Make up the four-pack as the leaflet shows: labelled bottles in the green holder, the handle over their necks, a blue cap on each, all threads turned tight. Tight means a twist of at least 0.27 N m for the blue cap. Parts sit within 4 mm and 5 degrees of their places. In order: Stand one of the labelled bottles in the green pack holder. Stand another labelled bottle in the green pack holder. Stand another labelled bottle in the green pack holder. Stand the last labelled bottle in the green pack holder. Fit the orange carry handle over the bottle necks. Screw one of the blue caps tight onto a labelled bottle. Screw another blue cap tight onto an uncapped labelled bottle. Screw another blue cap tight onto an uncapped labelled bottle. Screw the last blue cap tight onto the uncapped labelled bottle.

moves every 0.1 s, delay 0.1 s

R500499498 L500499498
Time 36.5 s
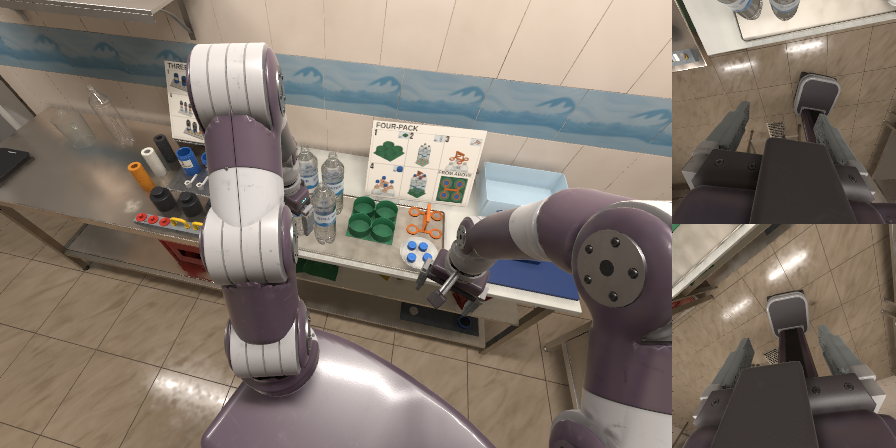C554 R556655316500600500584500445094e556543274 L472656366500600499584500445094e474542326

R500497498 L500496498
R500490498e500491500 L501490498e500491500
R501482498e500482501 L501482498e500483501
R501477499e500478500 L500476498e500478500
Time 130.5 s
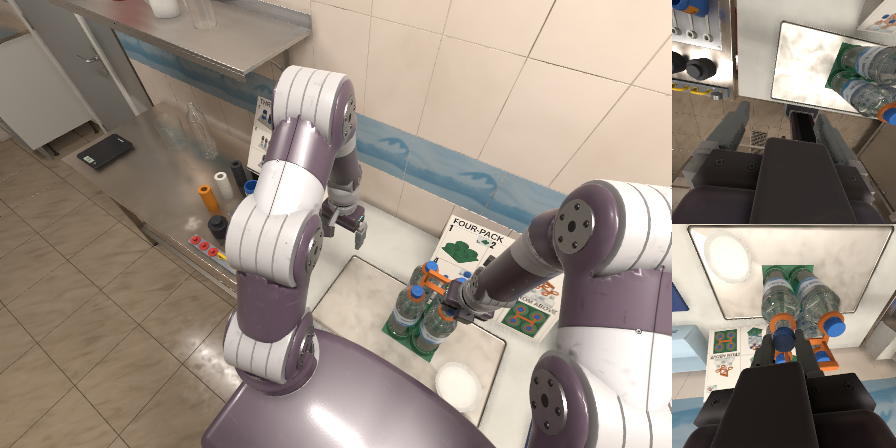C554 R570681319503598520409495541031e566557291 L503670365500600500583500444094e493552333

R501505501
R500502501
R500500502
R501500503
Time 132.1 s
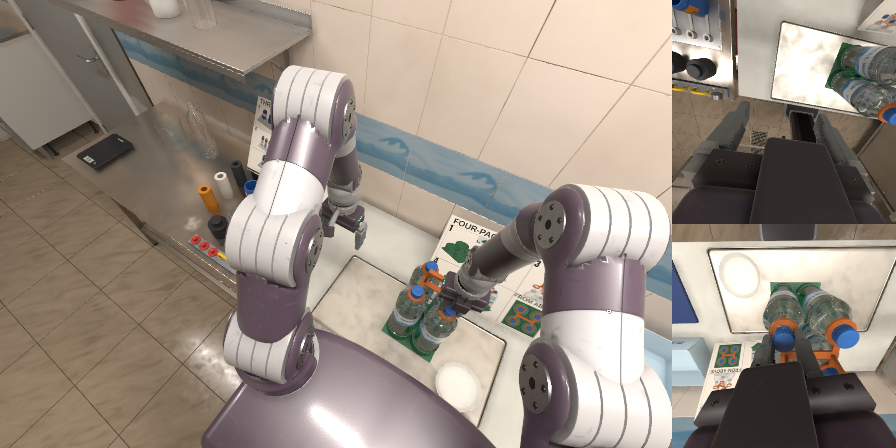C554 R570685321500600500409500541031e566563295 L503670365500600500583500444094e493552333

R500503499
R500506498500504500500
R500504498500524500500
R500504498500545500500
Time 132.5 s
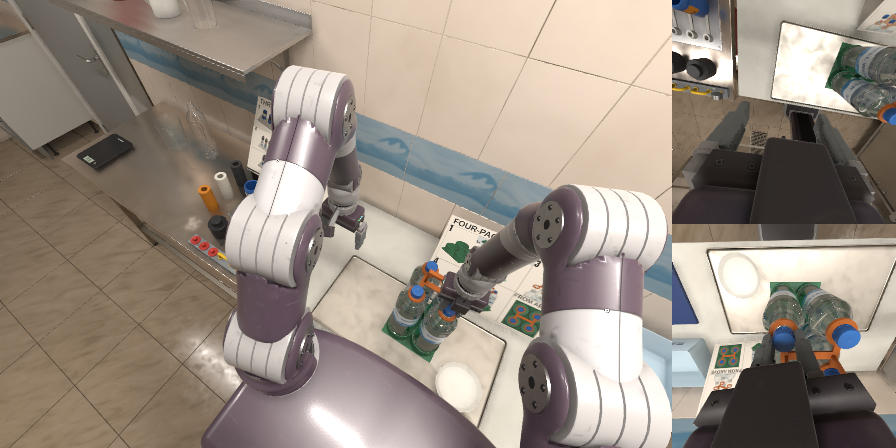C554 R570686321500600500410500543031e567563296 L503671365500600500583500444094e493552333

R501504498500555500500
R501504498500557500500
R500504498500556500500
R500504498500556500500
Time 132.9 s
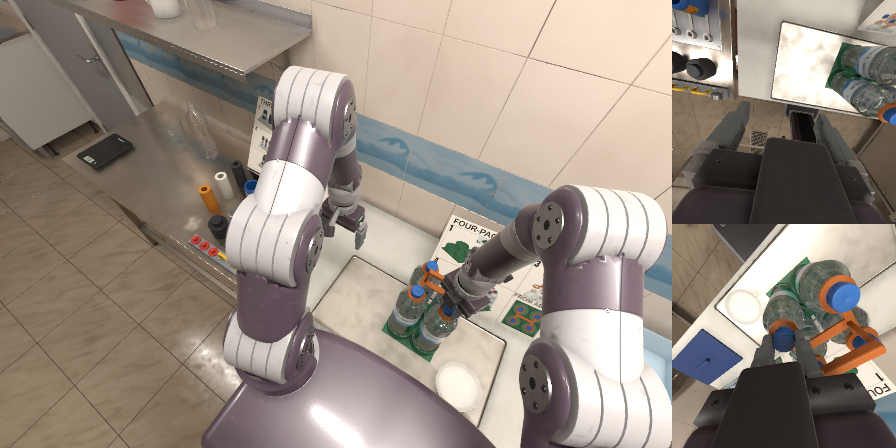C554 R570686321500600500476500597031e567564296 L504671365500600500583500444094e493552333

R500504498500556500500
R499504498500556500500
R499504498500556500500
R499504498501557500500
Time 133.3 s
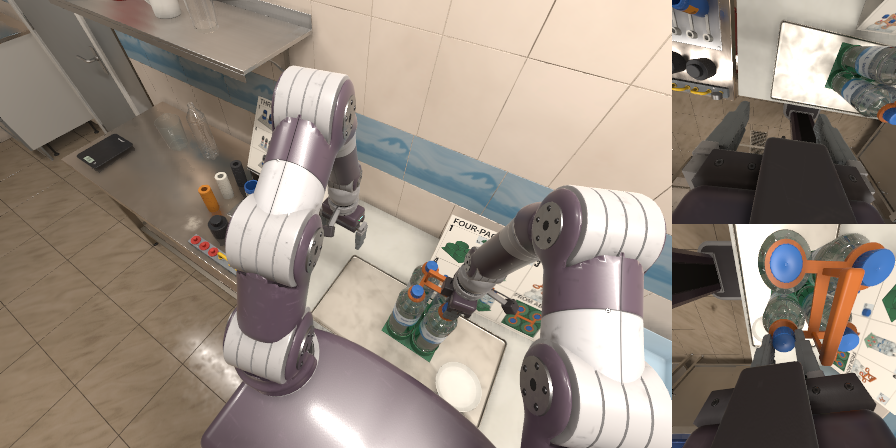C554 R570686321500600500557500582031e566564296 L504671365500600500583500444094e493552333

R499504498501557500500
R499504499501556500500
R500504499501556500500
R500503499501556500500
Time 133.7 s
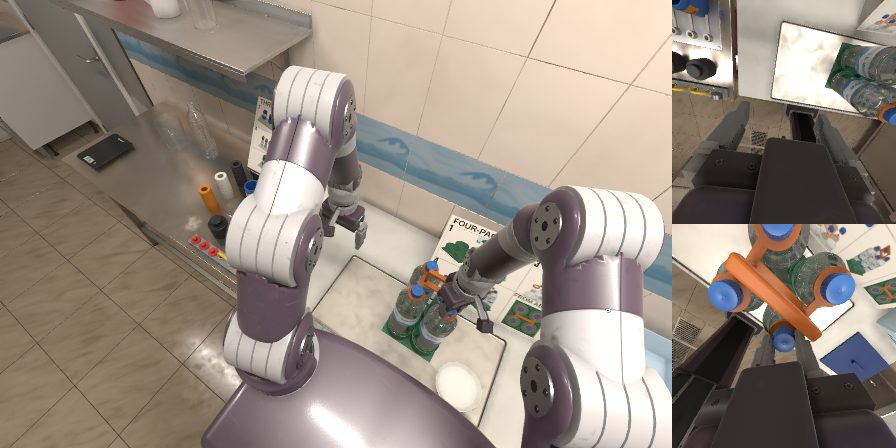C554 R570686321501600500598499520031e566564296 L504671365500600500583500444094e493552333

R500503499501557500500
R500503500501557500500
R500503500501556500500
R500503499501556500500
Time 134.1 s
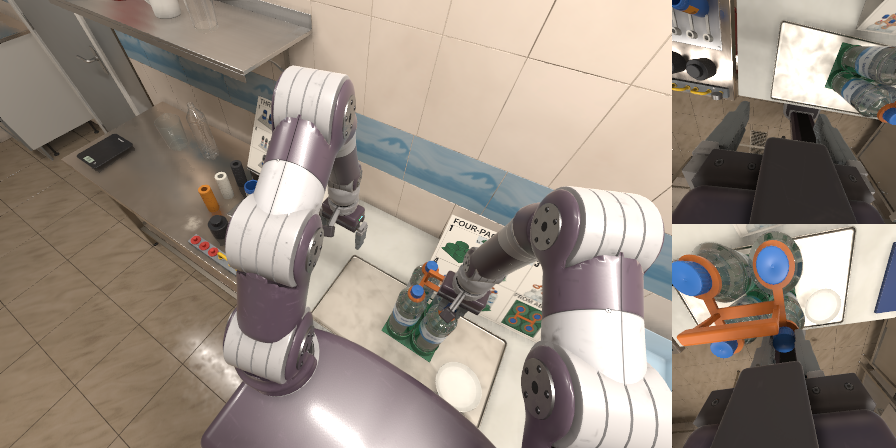C554 R570686321500600500572500430031e566564296 L504671365500600500583500444094e493552333

R500503499501556500500
R500503499501556500500
R501503499501556500500
R501502499501557500500
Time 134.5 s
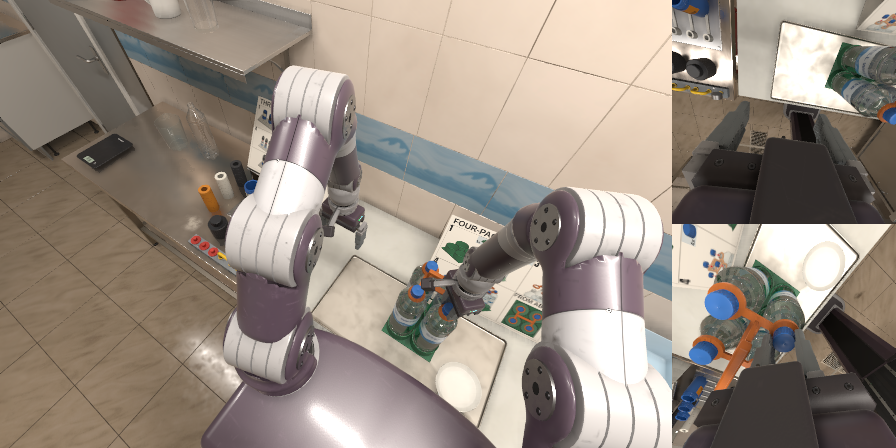C554 R570686321500600500505500400031e566564296 L504670365500600500583500444094e493552333

R501502500501557500500
R501502500501556500500
R501501499501556500500
R501501499501554499500e500500504 Le500500499
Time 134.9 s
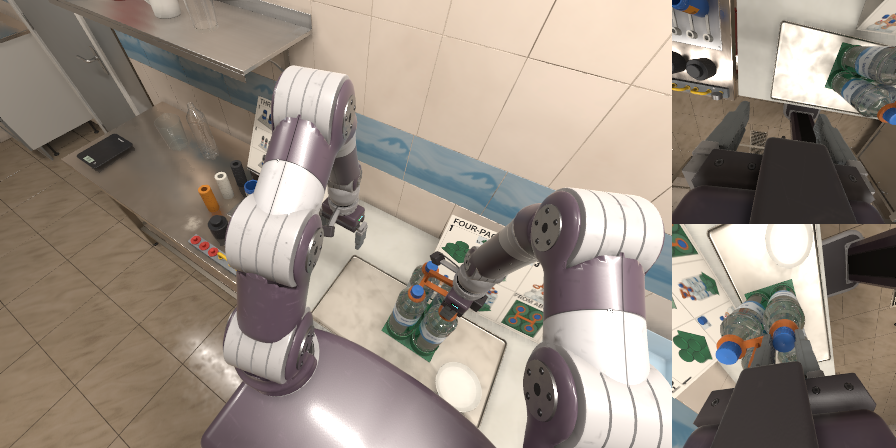C554 R570686321500600500420499440031e567564295 L504670365500600500583500444094e493552333

R501501499500542499500
R501500499500528500510
R501500498501514500507
hold
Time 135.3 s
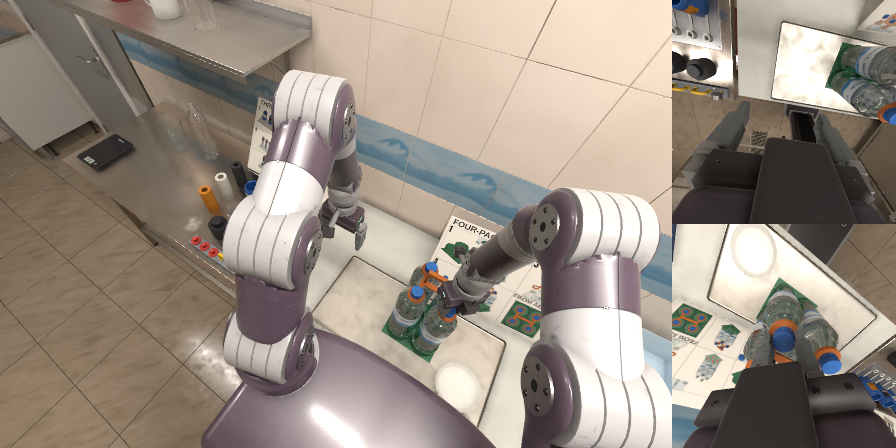C554 R570687321499600499401499489036e567565296 L504672365500600500583500444094e493553332

hold
R499499498500496499500
R499499498500477499500
R499500498500456500500
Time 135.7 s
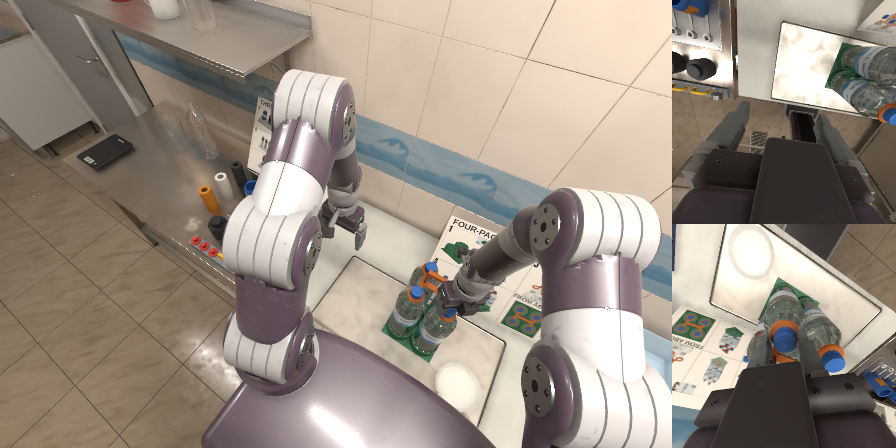C554 R570687321500600500401500485038e566565296 L503671365500600500583500444094e492553332

R500500498500446500500
R500499498500445500500
R500499499500445500500
R500500499500445500500
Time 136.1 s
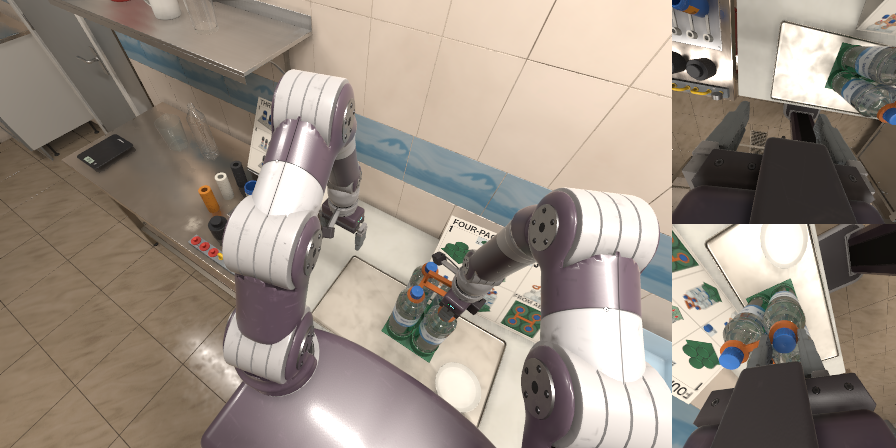C554 R570687321500600500443500418038e566565296 L503671365500600500583500444094e492553332

R500499498500445500500
R500499498500446500500
R500500498499446500500
R500500499499445500500
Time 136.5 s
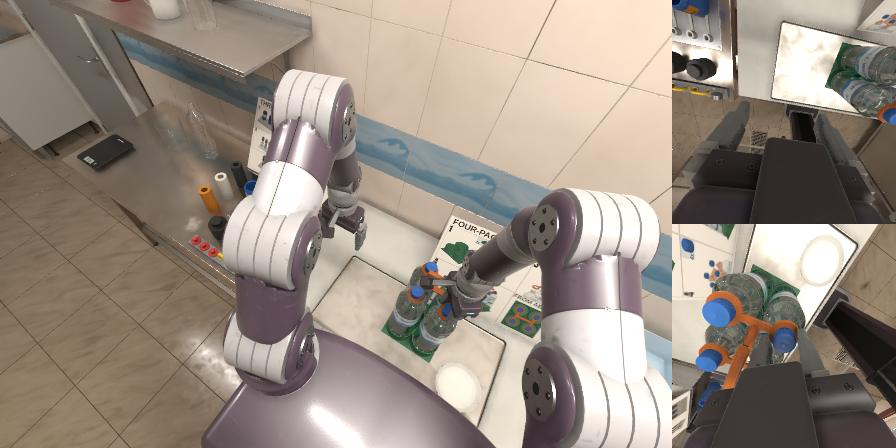C554 R570687321500600501514501401038e566565296 L503671365500600500583500444094e492553332

R500499499500445500500
R501499499500445500500
R501499498500445500500
R500499498500445500500
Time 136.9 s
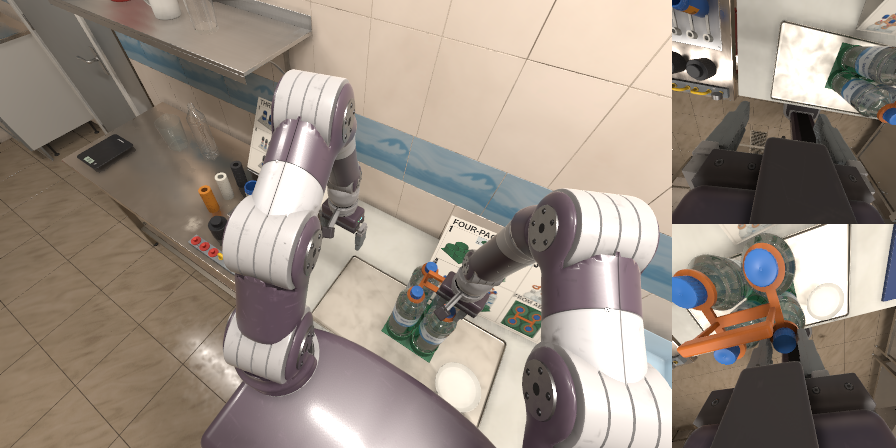C554 R570688321500600500589500455038e566565296 L503671365500600500583500444094e492553332

R500499499500445500500
R500499499500445500500
R500499499500445500500
R500500499500446500500
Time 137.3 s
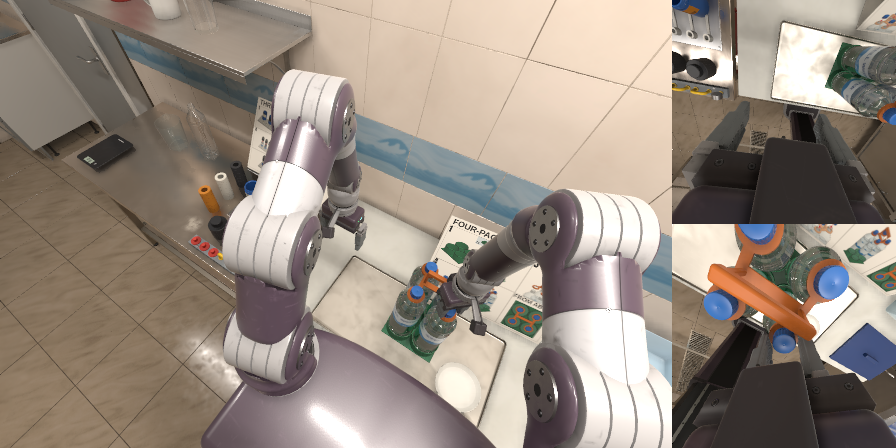C554 R570687321500600500593500537038e566565295 L503671365500600500583500444094e492553332

R500500498500445500500
R500499498500447500500
R500499499500459500500
R501499499500474500462
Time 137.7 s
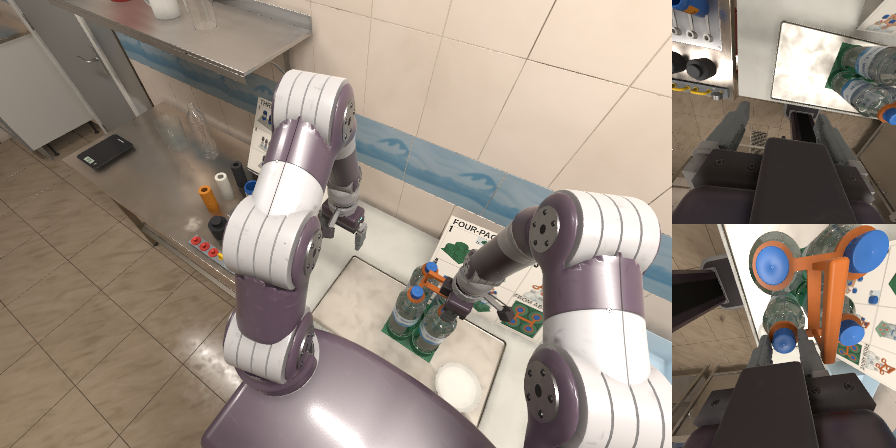C554 R570687321500600500544500590038e566565295 L503672365500600500583500444094e492553332

R501499499500487499500
hold
hold
R500500499500504500500
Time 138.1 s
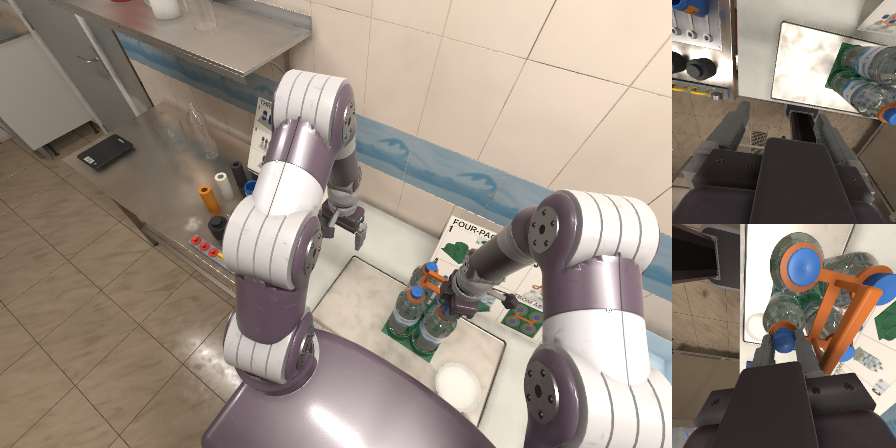C554 R570687321500600500521500598031e566565295 L503671365500600500583500444094e492553332

R500501499500525500500
R500501498501546500500
R500502498501555500500
R500502499500558500500
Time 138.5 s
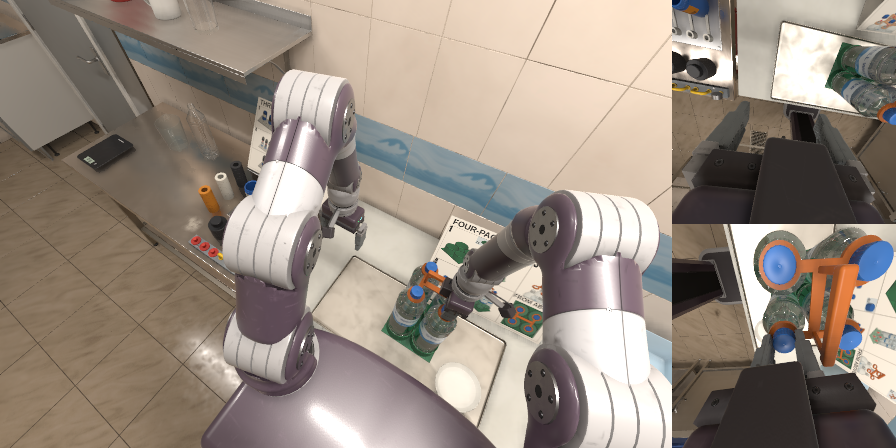C554 R570688321500600500554500584031e566565296 L503672365500600500583500444094e493553333

R500502499500558500500
R501502499500558500500
R501502499500558500500
R500502498500557500500
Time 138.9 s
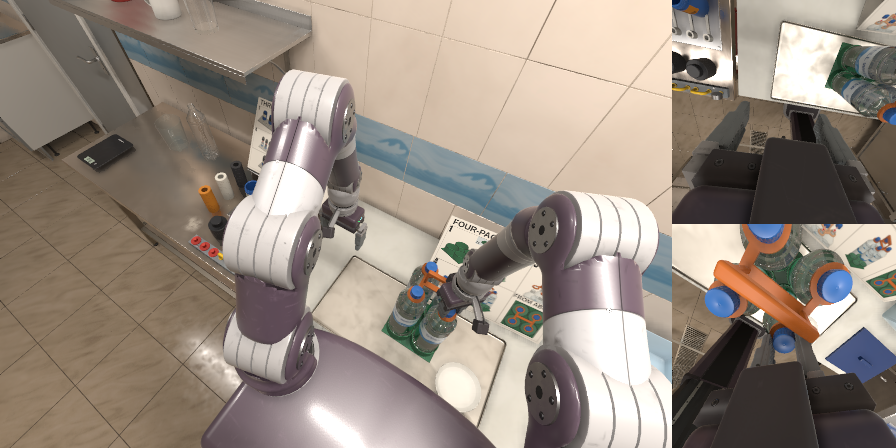C554 R570688321500600500599500512031e566566296 L504672365500600500583500444094e493553333

R500503498500557500500
R500504498500558500500
R500505498500558500500
R500506499500558500500
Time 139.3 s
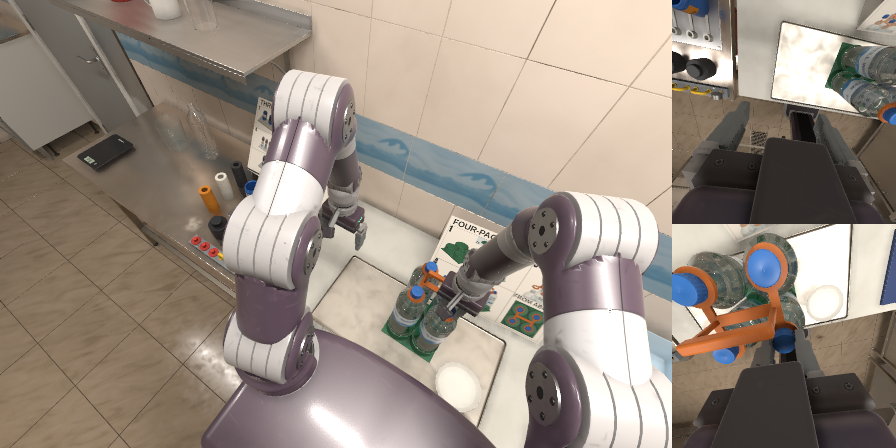C554 R570688321500600500564500424031e567566296 L504671365500600500583500444094e493553333

R500508498500558500500
R500509498500558500500
R500510498500558500500
R501511498500558500500
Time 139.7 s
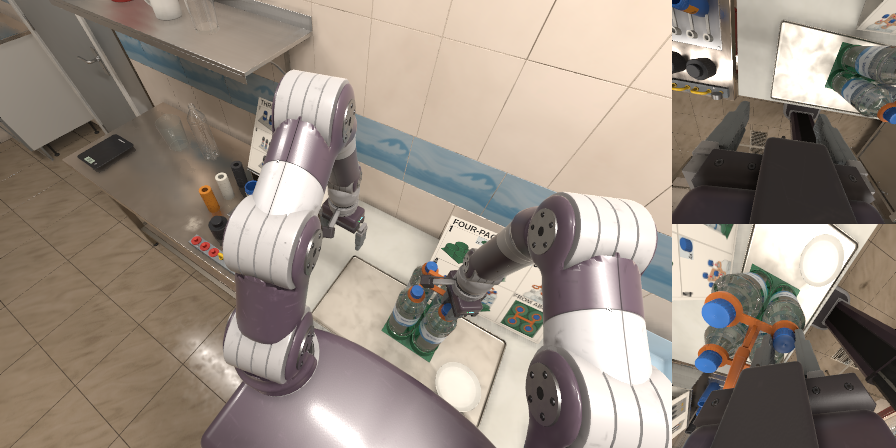C554 R570688322500600500493500400031e567566296 L504672365500600500583500444094e493553333

R501511498500557500500
R500511498500556500500
R500511498500546500500
R501511498500533500500
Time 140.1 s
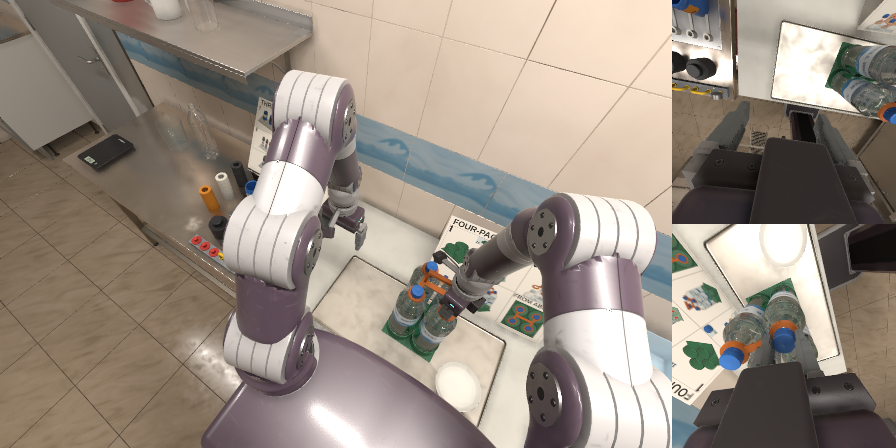C554 R570688322500600500415500447031e567566296 L504672365500600500583500444094e493553333

R501511498500519500500
hold
hold
R501504497500502500500 L501497500
